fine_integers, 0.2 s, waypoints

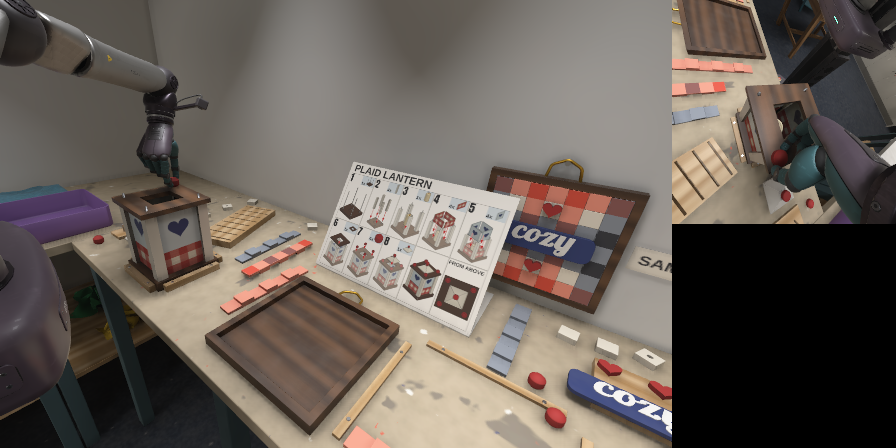R 446 454 215, 18 18 -97, -67 -70 -26, 14, tips 15 27 124, 15 67 125, 7 45 63, -10 43 56, -22 42 51. Base. Camera 152 -400 466, 67 62 -41, 69 -72 4
44555,45393,21509,-26881,10813,-1421,1421,1518,2677,12427,1494,6719,12506,663,4477,6268,-1003,4338,5570,-2169,4154,5098,0,0,0

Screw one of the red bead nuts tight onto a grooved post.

44591,45407,21468,-26875,10816,-1423,2198,1522,2154,12433,1487,7216,12522,663,4377,6968,-1003,3938,5970,-2069,3854,5398,-1,6,0
